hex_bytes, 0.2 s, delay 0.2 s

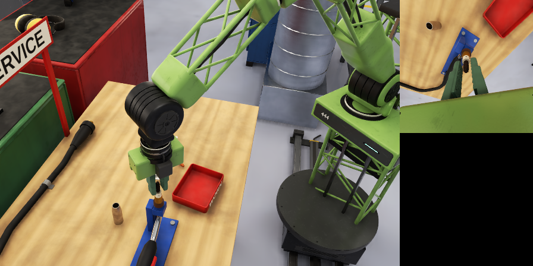R -71 671 545, 0 100 0, 85 0 52, 19. Camera 841, 3 66 75, 100 -4 0

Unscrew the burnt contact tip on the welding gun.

7FF8028037FF802BD5D07
